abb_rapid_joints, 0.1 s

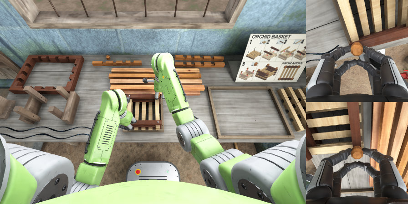R joints -20 9 32 69 125 141 149, 515 -40 908, 0 0 -100, 100 -6 0, 21, tips 18 -18 146, 18 19 146, -18 5 141, -18 -5 141. L joints -13 -55 77 82 133 129 -141, 337 139 908, 0 0 -100, -31 -95 0, 21, tips 19 18 146, 18 -20 147, -18 -5 142, -18 6 142. Torso joints 778. Base. Head 0 62. Camera 97 1 1606, 47 0 -88, 0 -100 0
T_ROB_R: MoveAbsJ [-19.9,8.7,31.7,68.9,125.4,140.9,148.8], vmax, fine, tool0;
T_ROB_R: g_MoveTo 21.1;
T_ROB_R: Set_thumb [18.3,-17.9,146.1];
T_ROB_R: Set_index [18.4,19.2,146.1];
T_ROB_R: Set_middle [-18.4,5.2,141.5];
T_ROB_R: Set_ring [-18.4,-5.1,141.2];
T_ROB_L: MoveAbsJ [-13.2,-55.3,76.8,81.6,133.2,129.3,-141.3], vmax, fine, tool0;
T_ROB_L: g_MoveTo 21.3;
T_ROB_L: Set_thumb [18.8,17.8,146.3];
T_ROB_L: Set_index [18.4,-19.6,146.7];
T_ROB_L: Set_middle [-18.4,-5.2,142.1];
T_ROB_L: Set_ring [-18.4,5.6,141.9];
Set_torso [778.4];
Set_base [0.0,0.0,0.0];
Set_head [-0.1,62.0];

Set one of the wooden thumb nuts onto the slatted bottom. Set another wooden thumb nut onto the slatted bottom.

T_ROB_R: MoveAbsJ [-20.1,8.4,30.7,70.5,125.2,141.0,155.3], vmax, fine, tool0;
T_ROB_R: g_MoveTo 6.0;
T_ROB_R: Set_thumb [18.6,6.2,135.0];
T_ROB_R: Set_index [18.4,-13.8,129.2];
T_ROB_R: Set_middle [-18.4,-12.8,131.4];
T_ROB_R: Set_ring [-18.4,12.0,131.2];
T_ROB_L: MoveAbsJ [-12.9,-55.8,77.7,80.8,133.7,128.7,-147.5], vmax, fine, tool0;
T_ROB_L: g_MoveTo 6.0;
T_ROB_L: Set_thumb [18.5,-2.1,137.3];
T_ROB_L: Set_index [16.4,10.6,132.7];
T_ROB_L: Set_middle [-18.4,8.7,134.0];
T_ROB_L: Set_ring [-18.4,-7.5,134.9];
Set_base [-0.1,0.0,0.0];
Set_head [-0.1,61.9];
